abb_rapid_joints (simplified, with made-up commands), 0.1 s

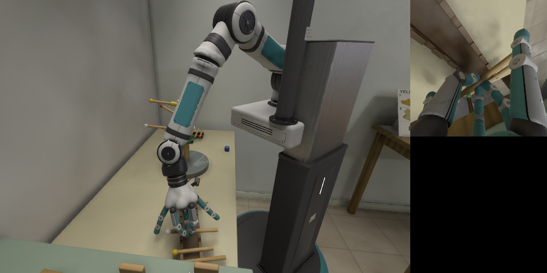R joints -90 54 98 41 34 -100, -28 541 65, -36 2 -93, -83 44 33, 6, tips 0 -10 146, 97 -31 142, 6 10 146, -6 10 146, -100 -32 140. Torso joints 700. Base. Camera -415 747 576, 75 -52 -41, -57 -82 0
MoveAbsJ [-89.7,54.5,97.7,41.0,33.5,-99.7], v10, fine, tool0;
g_MoveTo 6.4;
Set_thumb [0.0,-10.4,145.5];
Set_index [96.6,-31.4,142.2];
Set_middle [5.7,10.0,146.2];
Set_ring [-6.3,10.0,145.8];
Set_little [-99.5,-32.3,139.8];
Set_torso [700.2];
Set_base [0.0,0.0,0.0];

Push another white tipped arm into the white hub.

MoveAbsJ [-86.7,48.3,102.9,41.0,33.9,-102.8], v300, fine, tool0;
g_MoveTo 20.4;
Set_thumb [0.0,19.6,121.4];
Set_index [100.1,-32.6,139.7];
Set_middle [-10.4,-14.9,123.4];
Set_ring [9.5,-14.0,124.9];
Set_little [-93.5,-30.3,142.8];
